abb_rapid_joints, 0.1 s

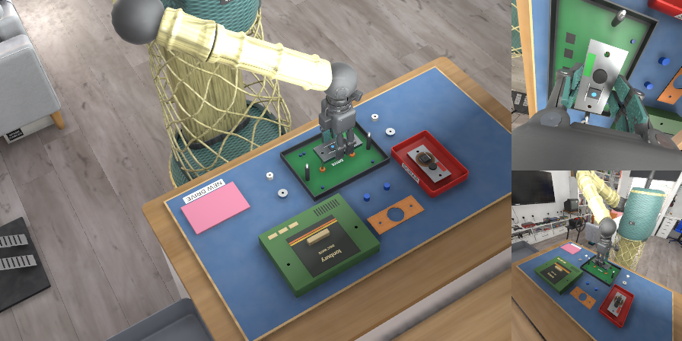R joints 117 19 51 97 -64 -61 -26, 752 -1 101, -1 0 -100, 100 -4 -1, 53. Torso joints 679. Camera 1656 -651 1429, -56 25 -79, 51 85 -9
MoveAbsJ [117.0,18.9,51.5,96.8,-64.1,-61.2,-25.6], vmax, fine, tool0;
g_MoveTo 53.4;
Set_torso [678.7];

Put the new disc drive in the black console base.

MoveAbsJ [116.4,18.8,51.2,96.8,-64.7,-60.5,-25.3], vmax, fine, tool0;
g_MoveTo 44.6;
